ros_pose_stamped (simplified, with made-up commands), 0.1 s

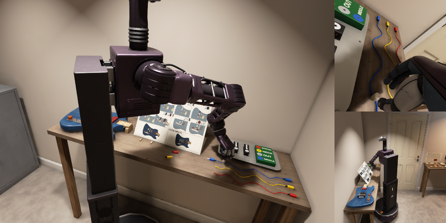R 496 -55 51, 0 0 -100, 34 -94 0, 23, tips 12 21 104, 20 57 105, 5 58 105, -8 34 55, -18 33 50. Base. Camera -105 -646 657, 36 82 -44, 93 -37 7
pose: {position: {x: 0.4959, y: -0.0551, z: 0.0512}, orientation: {x: 0.985, y: 0.171, z: -0.002, w: 0.001}}
gripper: {position: 0.0233}
thumb: {thumb_x: 0.0124, thumb_y: 0.0215, thumb_z: 0.1042}
index: {index_x: 0.0200, index_y: 0.0570, index_z: 0.1052}
middle: {middle_x: 0.0050, middle_y: 0.0576, middle_z: 0.1052}
ring: {ring_x: -0.0081, ring_y: 0.0340, ring_z: 0.0555}
little: {little_x: -0.0182, little_y: 0.0329, little_z: 0.0500}
base: {forward: 0.0000, left: 0.0000, turn_left: 0.000}

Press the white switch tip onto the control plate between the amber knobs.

pose: {position: {x: 0.4959, y: -0.0558, z: 0.0497}, orientation: {x: 0.985, y: 0.171, z: 0.001, w: 0.000}}
gripper: {position: 0.0229}
thumb: {thumb_x: 0.0127, thumb_y: 0.0220, thumb_z: 0.1042}
middle: {middle_x: 0.0050, middle_y: 0.0576, middle_z: 0.1053}
ring: {ring_x: -0.0080, ring_y: 0.0342, ring_z: 0.0552}
little: {little_x: -0.0178, little_y: 0.0329, little_z: 0.0495}
base: {forward: 0.0002, left: 0.0001, turn_left: 0.000}
